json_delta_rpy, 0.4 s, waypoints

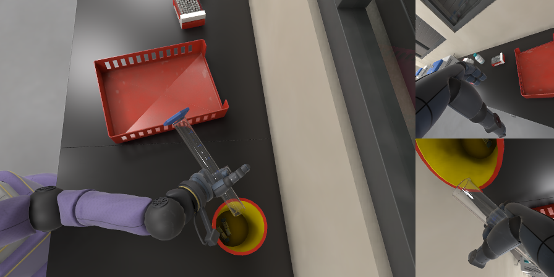R 619 -577 194, 95 -27 13, 19 23 -95, 3, tips 17 3 106, 26 21 66, 7 21 66. L 548 -5 362, 0 0 -100, -100 0 0, 83, tips 17 11 104, 26 -92 107, 7 -92 107. Camera 429 -587 779, 31 17 -93, 65 -76 8

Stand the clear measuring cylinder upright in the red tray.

{"right": {"position": {"x": 32.6, "y": 54.3, "z": -4.7}, "rotation": {"roll": -24.8, "pitch": 2.9, "yaw": 1.1}, "grip": 0.00, "thumb": {"thumb_x": 0.4, "thumb_y": 2.2, "thumb_z": 0.4}, "index": {"index_x": 0.0, "index_y": 2.0, "index_z": 3.9}, "middle": {"middle_x": 0.0, "middle_y": -3.1, "middle_z": -6.0}}, "left": {"rotation": {"roll": -0.1, "pitch": -0.1, "yaw": 0.0}}}
